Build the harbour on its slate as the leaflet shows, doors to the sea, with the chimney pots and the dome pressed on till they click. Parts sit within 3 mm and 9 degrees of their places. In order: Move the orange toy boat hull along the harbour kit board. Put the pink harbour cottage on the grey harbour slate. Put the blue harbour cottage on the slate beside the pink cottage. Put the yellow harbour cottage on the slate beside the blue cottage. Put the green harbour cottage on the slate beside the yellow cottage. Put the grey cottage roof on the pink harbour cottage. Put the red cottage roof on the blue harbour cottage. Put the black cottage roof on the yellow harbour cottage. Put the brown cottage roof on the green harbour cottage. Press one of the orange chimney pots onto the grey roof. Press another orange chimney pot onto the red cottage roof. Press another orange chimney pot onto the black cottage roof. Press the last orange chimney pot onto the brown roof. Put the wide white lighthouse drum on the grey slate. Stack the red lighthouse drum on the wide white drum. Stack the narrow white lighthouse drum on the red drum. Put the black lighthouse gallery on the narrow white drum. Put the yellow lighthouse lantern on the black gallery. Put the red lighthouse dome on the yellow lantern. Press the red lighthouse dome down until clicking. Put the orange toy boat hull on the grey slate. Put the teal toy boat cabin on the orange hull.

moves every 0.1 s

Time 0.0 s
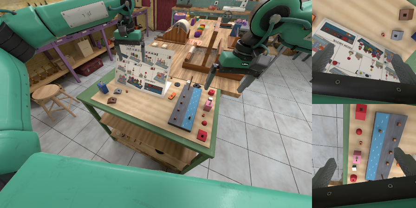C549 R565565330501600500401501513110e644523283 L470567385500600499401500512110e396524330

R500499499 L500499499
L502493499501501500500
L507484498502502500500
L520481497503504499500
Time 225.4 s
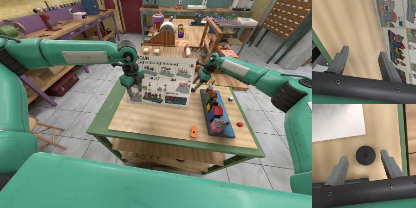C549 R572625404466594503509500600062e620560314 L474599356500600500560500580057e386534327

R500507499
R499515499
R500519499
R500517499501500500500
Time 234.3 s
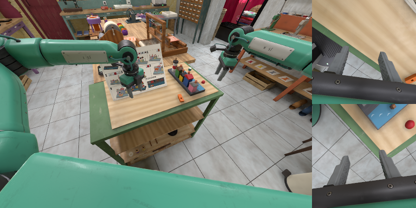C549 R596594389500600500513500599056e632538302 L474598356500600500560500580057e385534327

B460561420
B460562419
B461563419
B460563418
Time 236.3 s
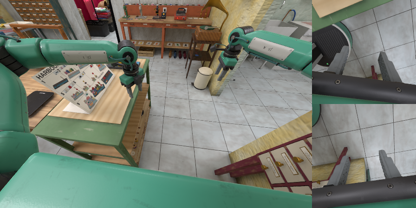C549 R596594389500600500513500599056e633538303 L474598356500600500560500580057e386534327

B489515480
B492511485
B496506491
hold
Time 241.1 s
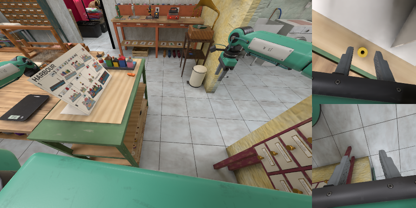C549 R596594389500600500513500599056e633538302 L344623383533594508526500403040e352553290

L501508499
hold
L501499499
hold
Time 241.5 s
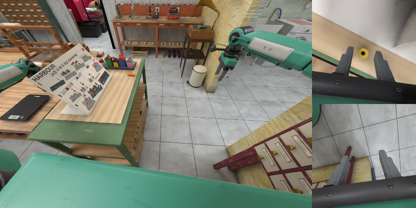C549 R596594389500600500513500599056e633538302 L344626383534594508524500403040e352554291

L502500499
L501506498499500500500
L499512498
L499515498
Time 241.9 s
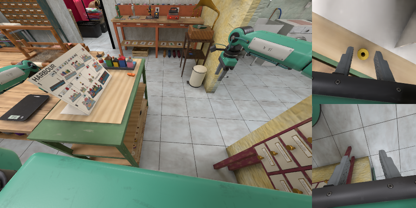C549 R596594389500600500513500599056e633538302 L344629383534594507523499403040e352555292

L500514499
L501510499
L501505499500500501460
hold
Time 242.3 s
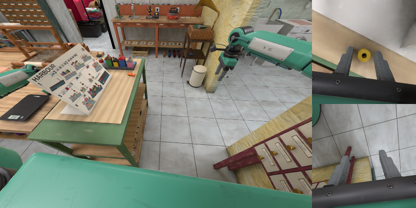C549 R596594389500600500513500599056e633538302 L344634383533594507524499403031e353557293

L501500499
hold
hold
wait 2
L501489498
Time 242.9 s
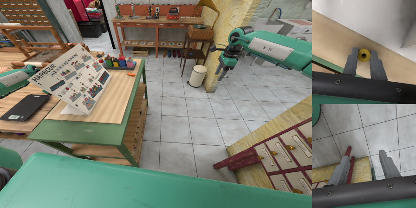C549 R596594389500600500513500599056e633538302 L344634383533594507524499403022e353557293

L500477498
L495465494
L488459488
L478465480
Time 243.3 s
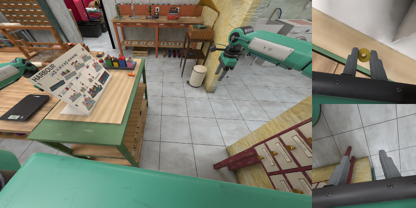C549 R596594389500600500513500599056e633538302 L341621381533594508524500403022e351554288

L469477474
L463489471
L462497470501500500500
L465502471
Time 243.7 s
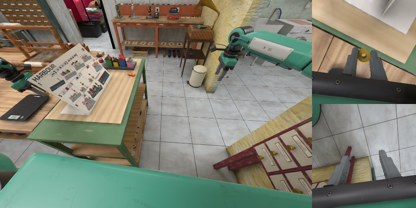C549 R596594389500600500513500599056e633538302 L326616369533594508524500403022e348553280

L470504475500500500500
L480507483
L490508491
L497505496
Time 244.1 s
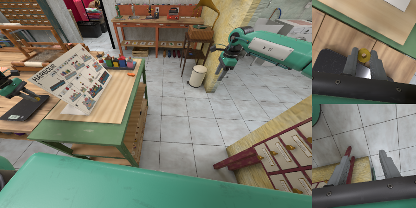C549 R596594389500600500513500599056e633538302 L316619362533594508524500403022e347555278

L500501498
hold
hold
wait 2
L502498499
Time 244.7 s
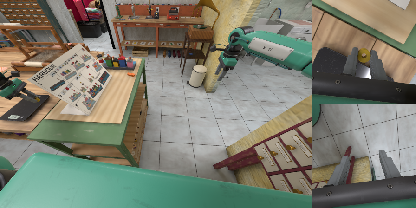C549 R596594389500600500513500599056e633538302 L316620361533594508524500403022e347555278

L503497499
hold
L501498499
hold
hold
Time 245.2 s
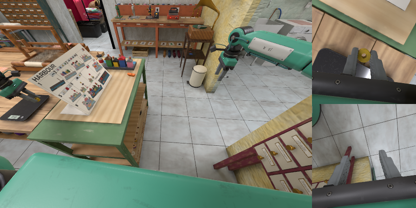C549 R596594389500600500513500599056e633538302 L316619362533594508524500403022e347555278

B501499501
B504496505
B507493510
B511489515
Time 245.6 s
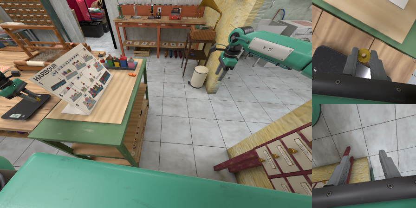C549 R596594389500600500513500599056e633538302 L317619362533594508524500403022e347555279

B516484520
B521480526
B524477530
B527474535
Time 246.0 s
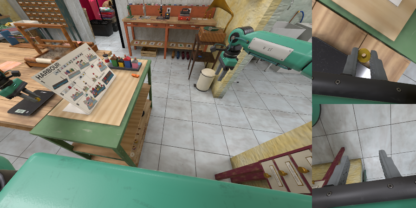C549 R596594389500600500513500599056e633538300 L317619362533594508524500403022e346555279

B531471539
B535468544
B538465548
B541462552
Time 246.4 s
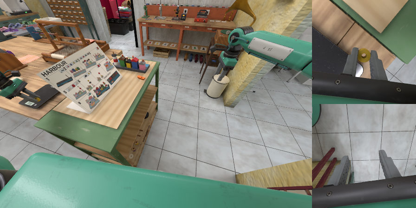C549 R596594389500600500513500599056e632538298 L317619362533594508524500403022e346555280

B544460554
B546457558
B548456561
B550454563
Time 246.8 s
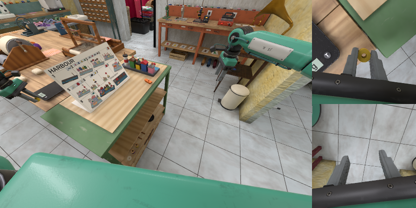C549 R596594389500600500513500599056e632538298 L316619362533594508524500403022e345555280

B552453564
B553452566
B554452567
B555451568
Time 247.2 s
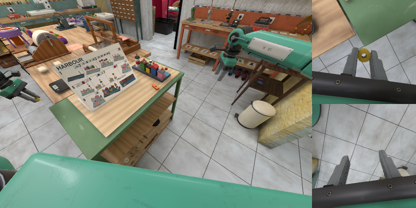C549 R596594389500600500513500599056e632538297 L316619362533594508524500403022e345555280

B555451568
B554451567
B554452567
B553452566
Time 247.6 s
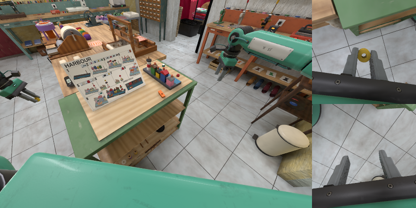C549 R596594389500600500513500599056e632538297 L316619362533594508524500403022e345555280

B552453565
B551454564
B549456561
B547457558
